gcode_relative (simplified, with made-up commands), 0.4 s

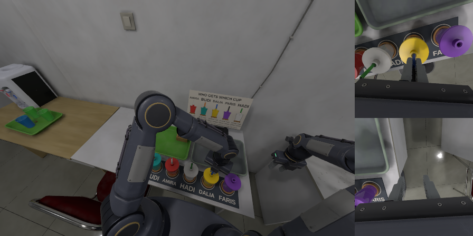R 447 -408 163, 0 0 -100, 0 -100 0, 39. L 338 -90 174, 0 1 -100, -34 -94 0, 7. Base. Camera 52 20 789, 69 19 -70, 27 -96 0

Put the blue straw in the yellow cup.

T2 G91 G1 X0.0 Y0.0 Z0.0 A0.0 B0.0 C0.0 S18.5
